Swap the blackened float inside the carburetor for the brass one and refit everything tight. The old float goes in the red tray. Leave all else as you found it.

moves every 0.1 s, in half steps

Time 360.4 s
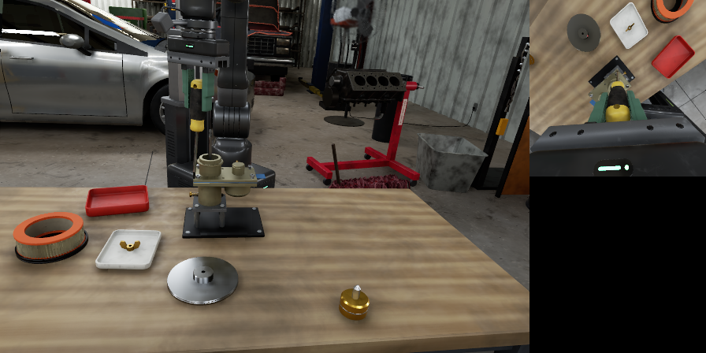C522 R472539432500600499407500537031e482465523

R498508501501382497500
R498508501502382499500
R500508500502382499500
R503508501502382499500
R500508500502382499500
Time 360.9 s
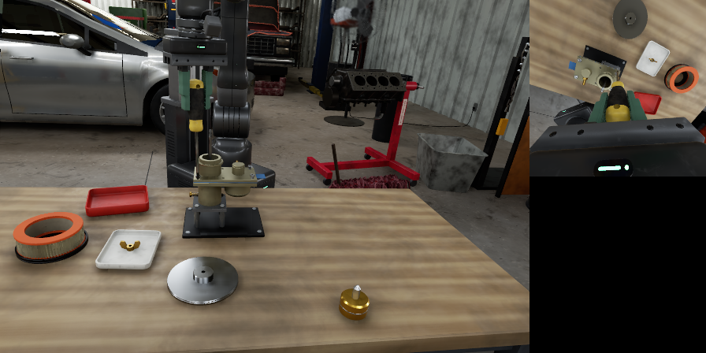C522 R471539432500600499423499437031e482465523

R500508500502382499500
R502508499504382498500
R503508501504382500500
R503508501503382501500
R503508501503382501500
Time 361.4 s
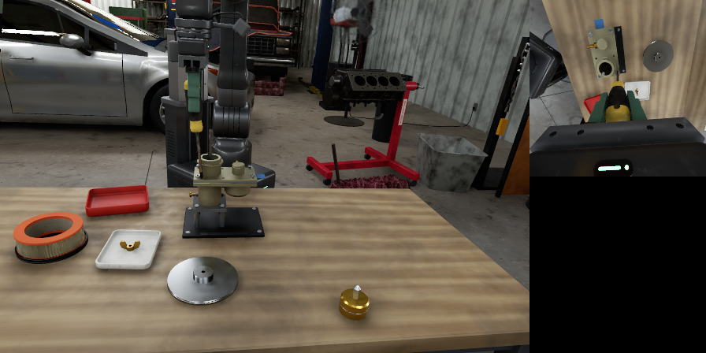C522 R471539431500600499519499402031e482465522

R503508501503382501500
R503508501504382503500
R504508503504382503500
R504508503504390503500
R501502502501430502500
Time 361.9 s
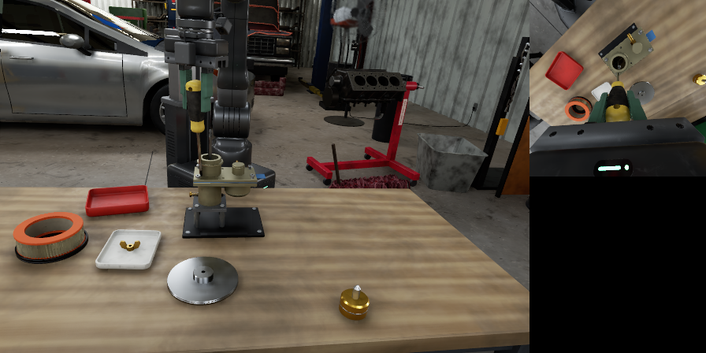C522 R471539430500600500591500459031e482466521

R501496502501480502500
R499494503501540502500
R500494504500588500500
R498498505500610500500
R498498505500616500500
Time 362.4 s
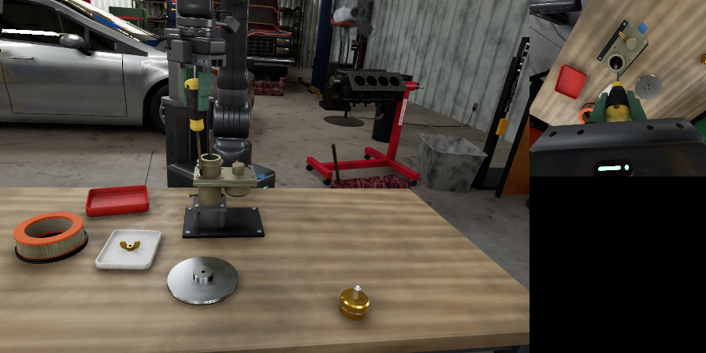C522 R471539431500600500572500431031e482466521

R498498505500616500500
R499498507500614500500
R501500506500614500500
R501500506500616500500
R503498505500616500500
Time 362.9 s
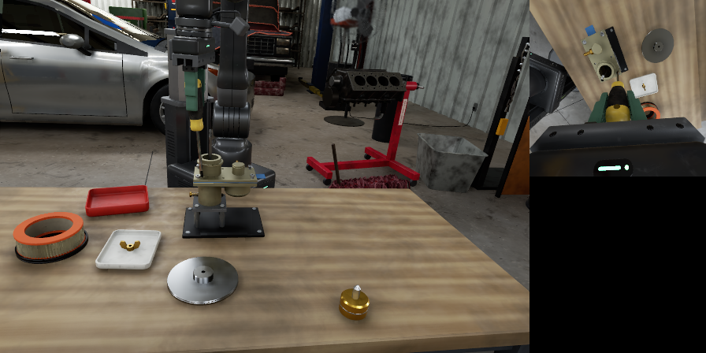C522 R471539432500600500474500404031e482465522

R503498505500616500500
R504498505500614500500
R504498505500614500500
R504498503500616500500
R504498503500616500500
